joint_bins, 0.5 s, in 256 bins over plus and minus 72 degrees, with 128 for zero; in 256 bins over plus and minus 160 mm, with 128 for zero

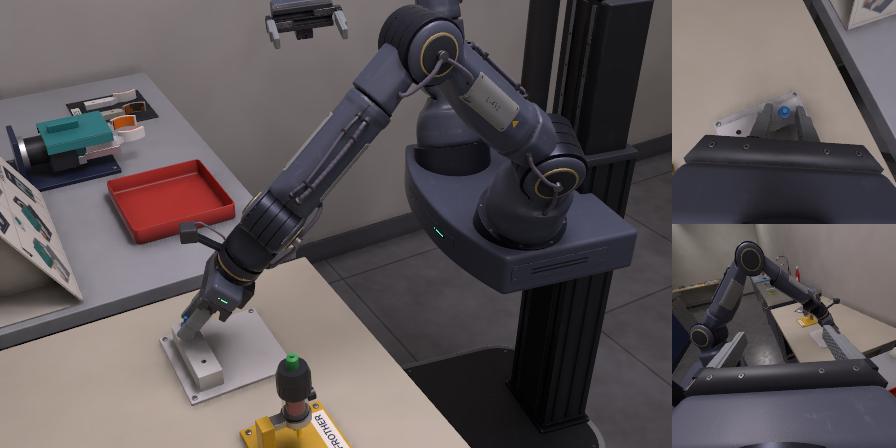R joints 14 1 1 114 62 84 66, 365 -115 346, 11 98 -14, 99 -12 -6, 110. L joints -10 47 -29 84 52 21 -71, 668 243 54, 59 -18 -79, -28 -96 0, 33. Torso joints 515. Camera 710 1176 791, -24 -81 -53, -95 30 -2

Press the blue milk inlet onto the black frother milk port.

128 128 128 128 128 128 128 255 128 128 128 128 128 128 128 0 128
